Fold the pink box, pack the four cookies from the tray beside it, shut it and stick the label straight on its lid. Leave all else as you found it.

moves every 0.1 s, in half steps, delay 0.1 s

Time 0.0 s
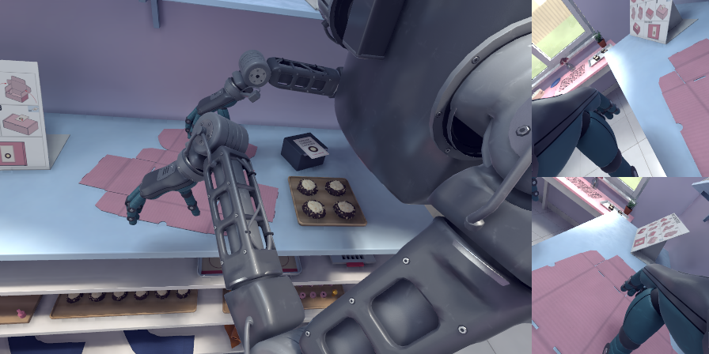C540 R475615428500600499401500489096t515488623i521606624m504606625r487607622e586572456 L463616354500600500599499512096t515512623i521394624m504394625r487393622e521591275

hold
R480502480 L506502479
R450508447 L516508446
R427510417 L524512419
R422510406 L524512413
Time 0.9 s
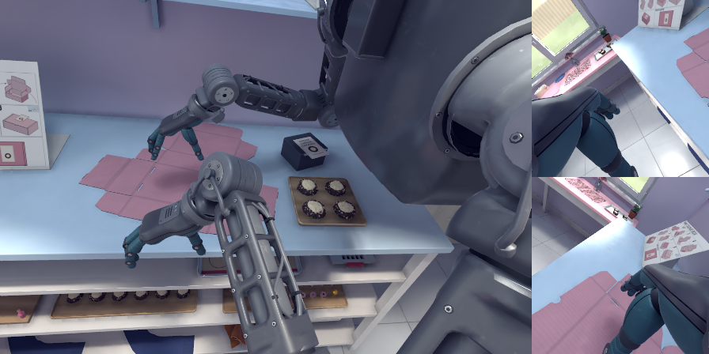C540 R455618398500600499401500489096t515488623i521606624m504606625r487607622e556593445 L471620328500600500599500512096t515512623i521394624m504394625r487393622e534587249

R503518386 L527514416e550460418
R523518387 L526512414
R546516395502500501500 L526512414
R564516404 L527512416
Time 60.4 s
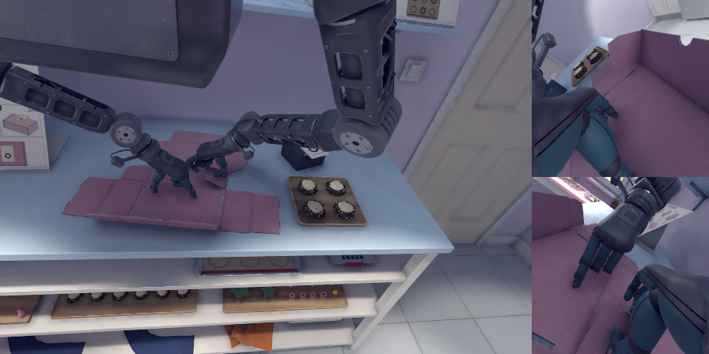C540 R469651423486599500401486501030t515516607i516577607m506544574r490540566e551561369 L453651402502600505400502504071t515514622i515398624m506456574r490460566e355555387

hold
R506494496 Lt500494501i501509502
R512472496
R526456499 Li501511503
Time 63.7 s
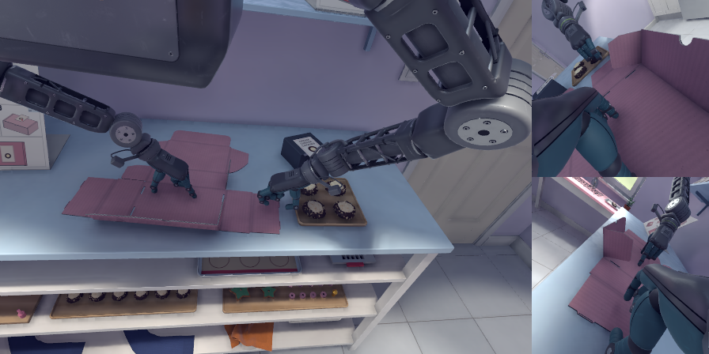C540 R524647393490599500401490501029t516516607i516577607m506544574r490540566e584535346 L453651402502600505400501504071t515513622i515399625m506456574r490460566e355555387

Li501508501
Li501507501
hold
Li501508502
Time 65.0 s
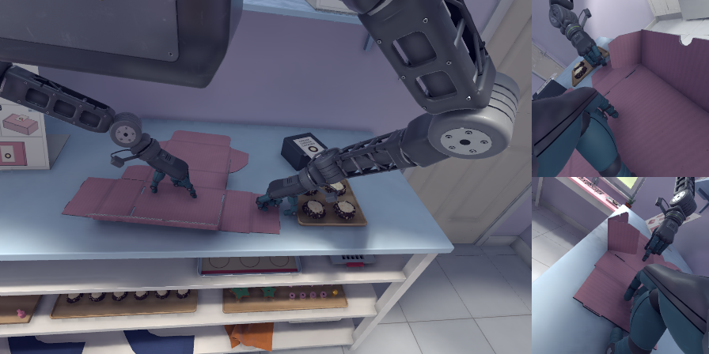C540 R524655394490599500401490501029t516516607i516577607m506544574r490540566e579541346 L453651402502600505400502504071t515513622i515399625m506456574r490460566e354555387

R488506498
R484506496
R482506496t499500500
R482506496
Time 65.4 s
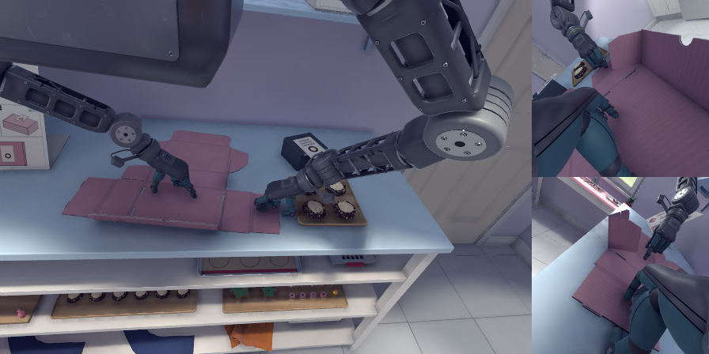C540 R523655394490600500400490501029t516516607i516577607m506544574r490540566e579542346 L453651402502600505400502504071t515514622i515399625m506456574r490460566e354555387

R482504497
R482504497
R484504496
hold
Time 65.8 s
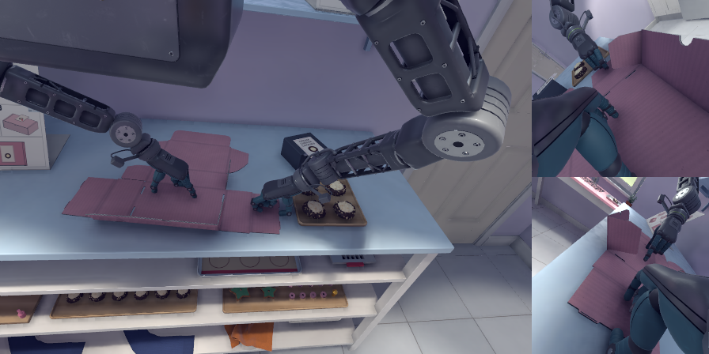C540 R521655394491600500400491501030t516515607i516577607m506544574r490540566e579542347 L453651402502600505400502504071t515514622i515399625m506456574r490460566e354554387

Rt500501500
hold
R489500496499500502500
R491488496500500496500t500502499
R489474496500500489500t500503499
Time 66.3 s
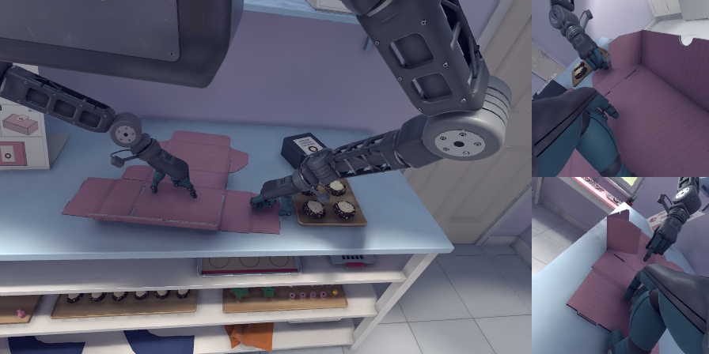C540 R520654394492600500400492501031t516514608i516577607m506544574r490540566e580541347 L453651402502600505400502504071t515514622i515399625m506456574r490460566e354555387

R486466497499500487500
R482466497499500485500
R477468498499500485500t500504498
R472468496499500485500
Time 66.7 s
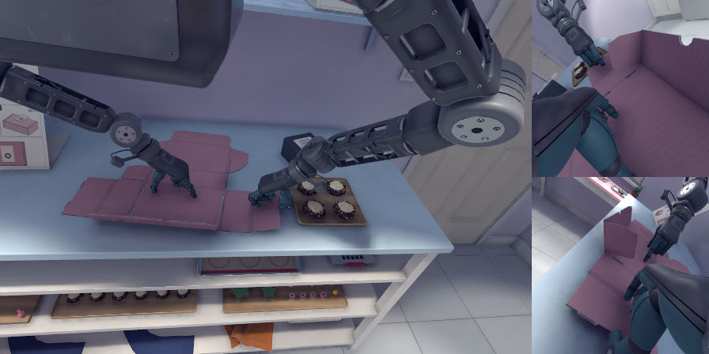C540 R519648394504600500400504501031t516514608i516577607m506544574r490540566e583535350 L453651402502600505400502504071t515514622i515399625m506456574r490460566e354555387

R467470496499500485500
R470476495499500487500t500504498
hold
hold
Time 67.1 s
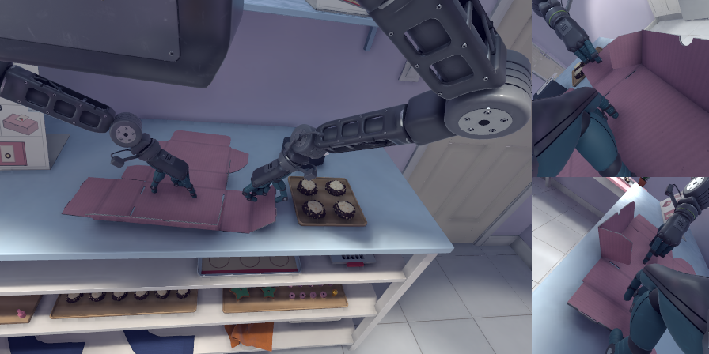C540 R516643394513599500401513501030t516516607i516577607m506544574r490540566e584534351 L453651402502600505400502504071t515514622i515399625m506456574r490460566e354555387

Rt500504498
hold
hold
R501510496499500508500t500503498
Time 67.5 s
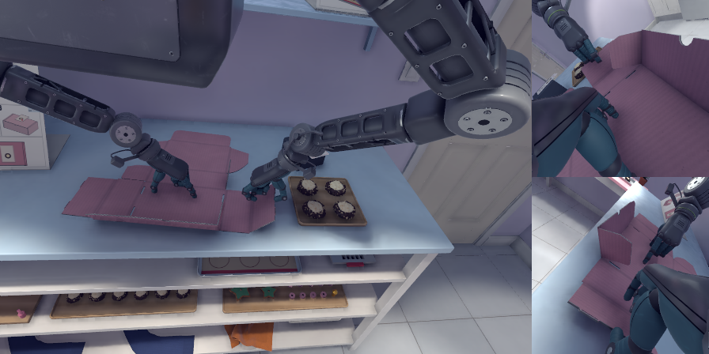C540 R516643394513599500401513501029t516517607i516577607m506544574r490540566e584534351 L453651402502600505400502504071t515514622i515399625m506456574r490460566e354554387

R514520497500500513500
R521524495501500515500
R518520496501500513500t500501499
R518514498t500499499
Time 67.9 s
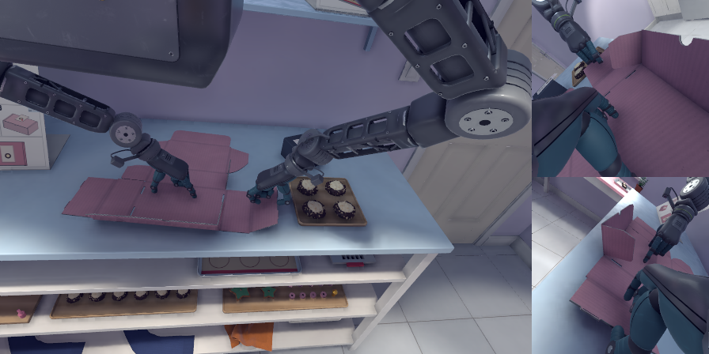C540 R520647394504600500400504501026t516519606i516577607m506544574r490540566e584534350 L453651402502600505400502504071t515514622i515399625m506456574r490460566e354555387

R518510498500500504500t500498500
R520514499499500508500t500497501
R520522497499500515500
R513530499499500530500
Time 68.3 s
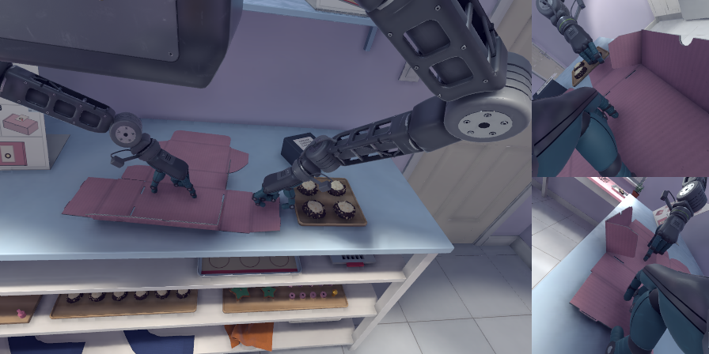C540 R523650394498600500400498501028t516517607i516577607m506544574r490540566e583535349 L453651402502600505400502504071t515514622i515399625m506456574r490460566e354555387

R506530496500500545500
R489520500501500537500
R472504500502500518500
R463478501501500503500
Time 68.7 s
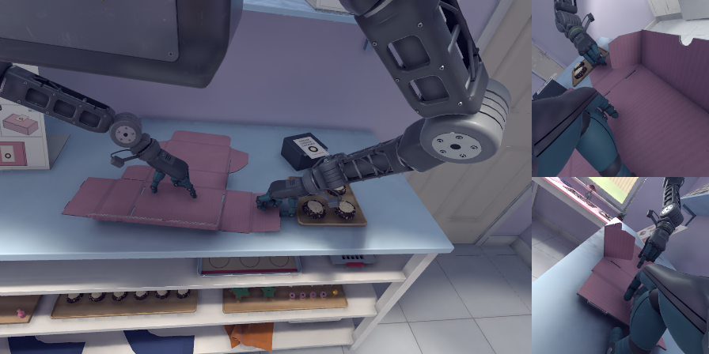C540 R521653394476597500403476501029t516517607i516577607m506544574r490540566e578543346 L453651402502600505400502504071t515514622i515399625m506456574r490460566e354555387

R462454499501500498500
R464436499500500496500
R466428500500500496500
R464428499500500496500
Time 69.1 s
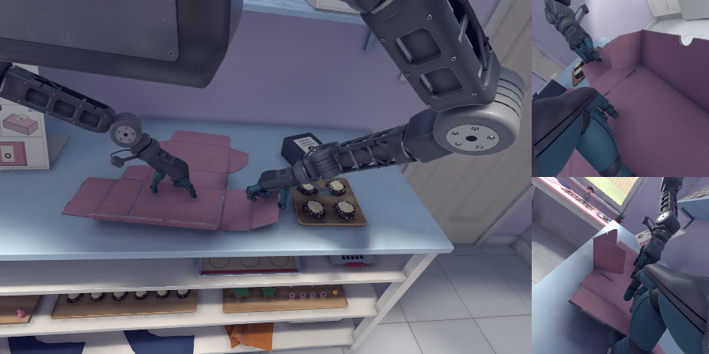C540 R513642394478598500402478501029t516516607i516577607m506544574r490540566e583536347 L453651402502600505400502504071t515514622i515399625m506456574r490460566e354555387

R460432500t500499500 Li502510502
R451436499e513474505
R447442499
R439448498
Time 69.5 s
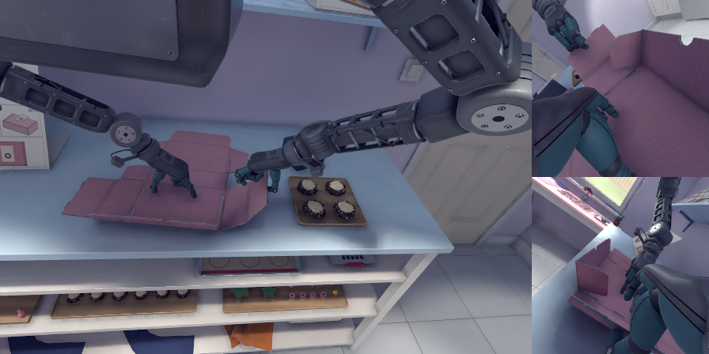C540 R504629394479598500402479501030t516515607i516577607m506544574r490540566e587530348 L453651403502600505400502504071t515514622i516399625m506456574r490460566e355554387

R434454501501500503500
R430462499500500504500t500501500
R428470498500500506500t499501500
R423478499500500506500 Li501510502
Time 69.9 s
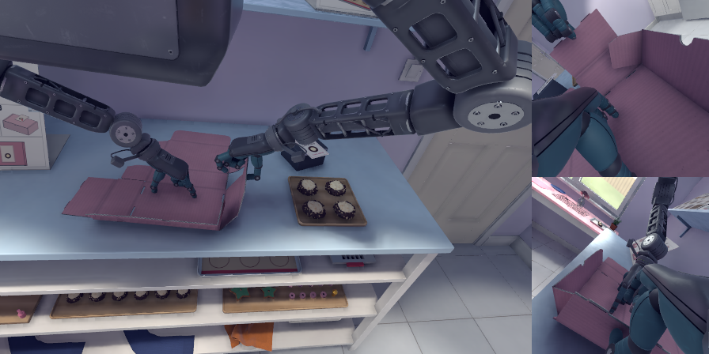C540 R491621394477597500403477501030t516516607i516577607m506544574r490540566e585532351 L453651403502600505400502504071t515514622i516399625m506456574r490460566e355554387

R428484498500500506500
R478496500
R539506498501500498500t500501499
R579518500500500494500
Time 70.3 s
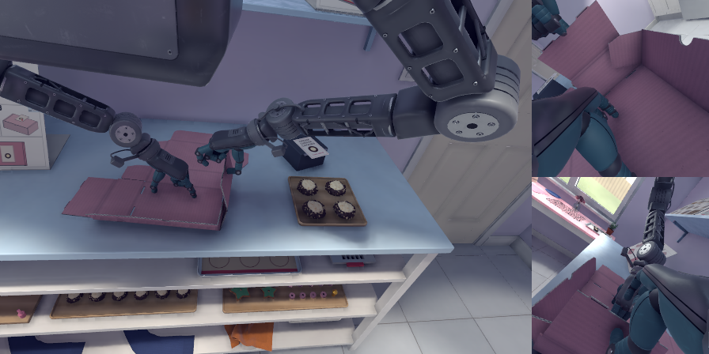C540 R486619394475597500403475501029t515516607i516577607m506544574r490540566e584534351 L453651403502600505400502504071t515513622i516399625m506456574r490460566e355554387

R580524498
R575534498500500496500
R572544497500500496500
R566552499500500494500t500499500
